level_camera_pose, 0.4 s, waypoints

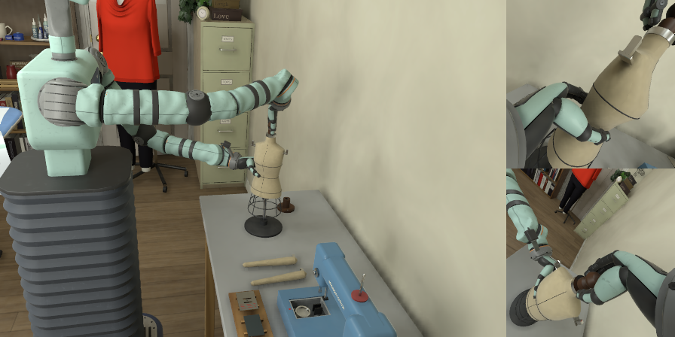R 89 481 1307, 0 100 0, -2 0 100, 26, tips 12 20 105, 18 59 106, 3 58 106. L 81 642 1312, 56 17 -81, -83 0 -56, 57, tips 13 -5 104, 18 -74 105, 4 -74 105. Base. Camera 860, 2 43 90, 100 -6 0
R522620577500600500498500600026t500500500i500500500m500500500 L520660578556517419417500444057t500500500i500500500m500500500 B500500500

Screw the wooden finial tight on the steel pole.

R522620576500600500498500600017t500505500i500495500m500495500 L520660578556517419417500444042t502482499i500513500m500507499
